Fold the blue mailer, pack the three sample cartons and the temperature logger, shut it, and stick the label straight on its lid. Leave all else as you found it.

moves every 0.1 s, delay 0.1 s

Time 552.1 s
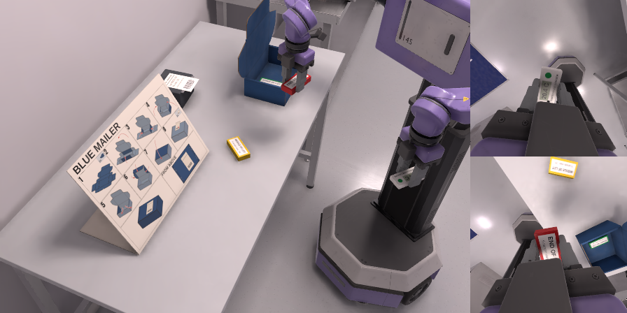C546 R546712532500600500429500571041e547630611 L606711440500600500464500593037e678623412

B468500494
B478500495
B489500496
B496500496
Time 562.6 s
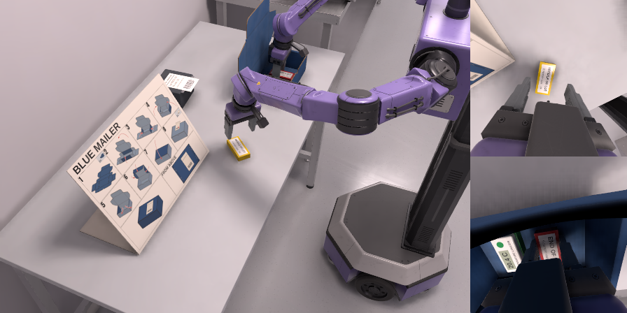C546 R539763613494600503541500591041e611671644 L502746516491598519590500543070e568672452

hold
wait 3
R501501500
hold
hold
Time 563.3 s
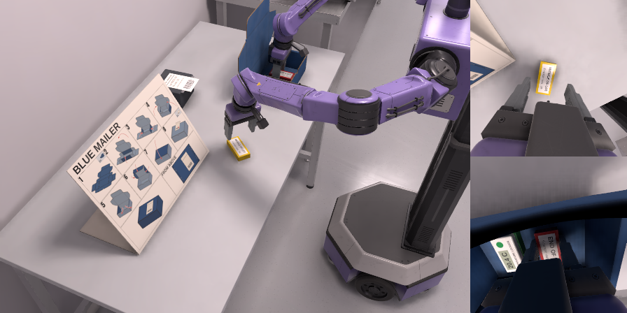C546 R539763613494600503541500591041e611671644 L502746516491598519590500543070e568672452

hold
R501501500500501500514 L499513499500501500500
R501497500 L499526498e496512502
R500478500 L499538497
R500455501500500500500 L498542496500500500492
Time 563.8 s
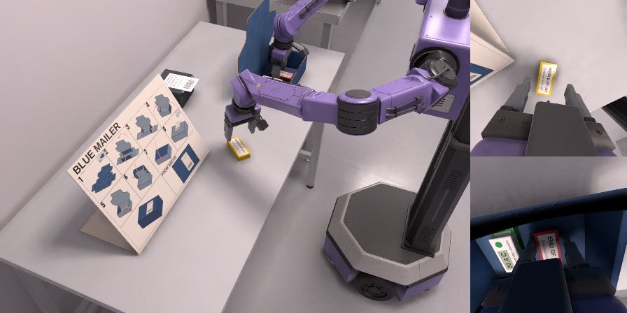C546 R540763613494600503541500591055e611670644 L502750516491598519590500543070e567674453

R504438502e515467508 L499539497
R512432504500499500500e521464513 L500532498
R529444510500497499500 L501521500
R547460516500494498500 L500511500500500500474
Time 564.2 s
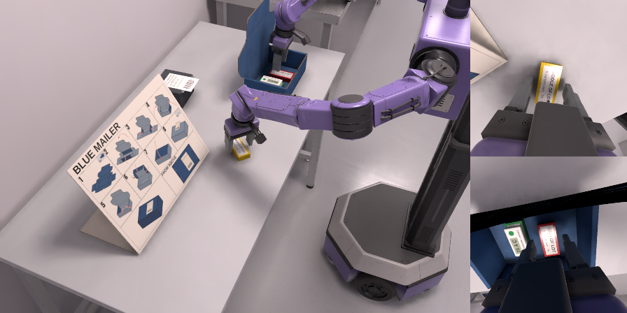C546 R541746614493600503541500591055e616660648 L501762515492598519590500543062e566678454

R561477521499492497500 L500504500
R570489524499491496500e552484542 L501501499500500500500
R573495525499491496500e555491542
R574499525499491496500e558497541 L501502500500500500494
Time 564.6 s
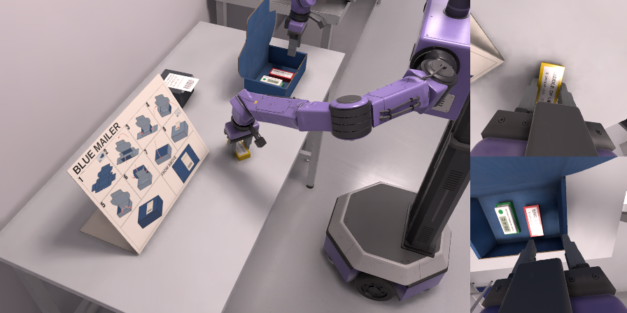C546 R558738620495600502534500594055e631653659 L501763515491598519590500543041e566678454

R574499525499491496500e561501538
R575500525499491496500e565507536 L501500500
R574500524499491496500 L501495500
R571500523499491497500 L500486500
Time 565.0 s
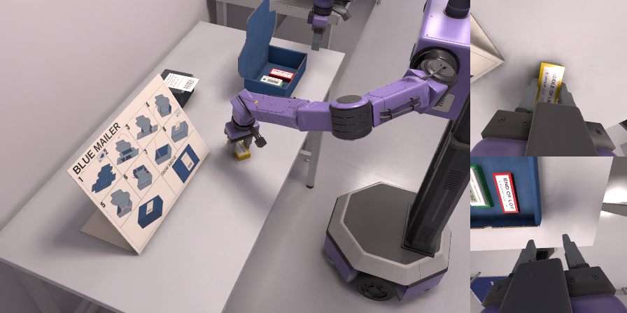C546 R580738628498600501525500597055e650654671 L501763515491598519591500543041e566678454

R553500516500493497500 L500469500
R533500509 L500452500
L500440500
R505501501500499499500 L500438500
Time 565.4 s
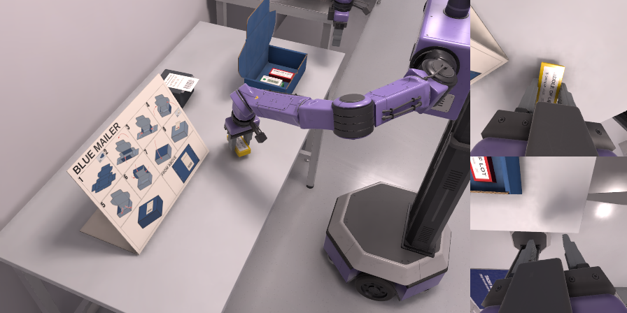C546 R596738632499600500518500598055e663657675 L501754515491598519590500543041e568674452

L499453499
L500471500
L501487500
hold
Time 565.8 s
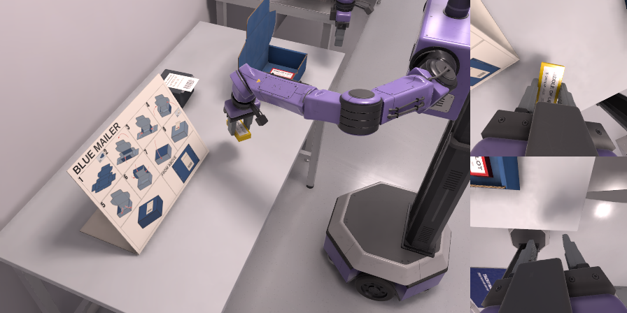C546 R596738633500600500518500598055e664658676 L501740515491598519590500543041e569671451

hold
hold
L510489518500496500500e499498502
L520479536500492500500e497489508
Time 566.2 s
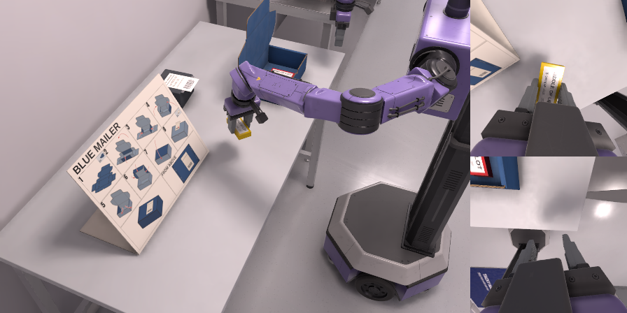C546 R596738632500600500518500598055e664658676 L501740515491598519590500543041e569670451

L529470552499489500500e494482515
L534466559499487499500
L536466561499487499500
L536466561500486499500
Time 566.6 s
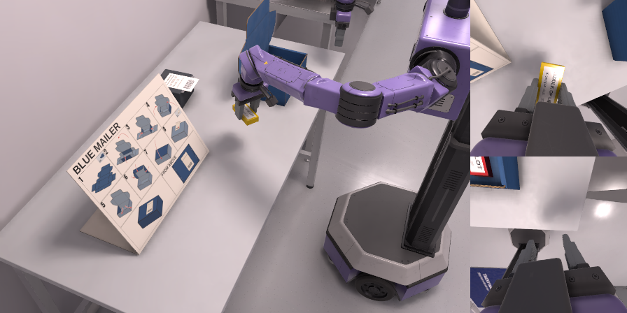C546 R596738633500600500518500598055e664658676 L509732529489598517585500553041e567664456

L535466561500486499500e493469534
L535467561500486500500e494469538
L534473564500486500500e493470545
L532482567500487500500e493472552
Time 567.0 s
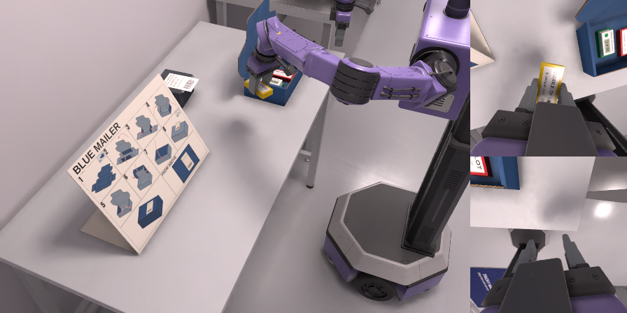C546 R596738632500600500518500598055e664658676 L520722547487598515576500564041e565655467

L528497570500487500500e492478560
R500500500 L524510571500486500500e492486565
L520520572501486500500e493494569
L518525572501486500500e495500571
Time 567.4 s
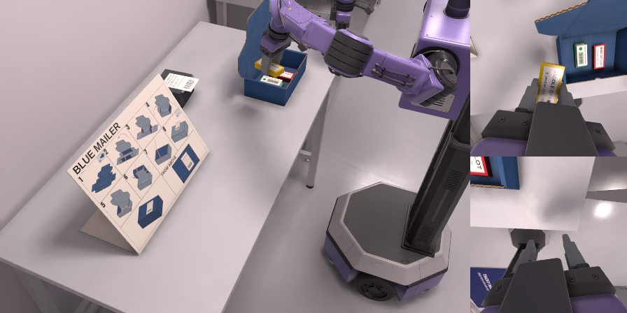C546 R596738633500600500518500598055e664658676 L528720568485598512566501575041e563649486

L518528572501487501500e498505573
L518529572501487501500e502510574
L518529572501486501500e507515574
L517530571501486501500e511520573
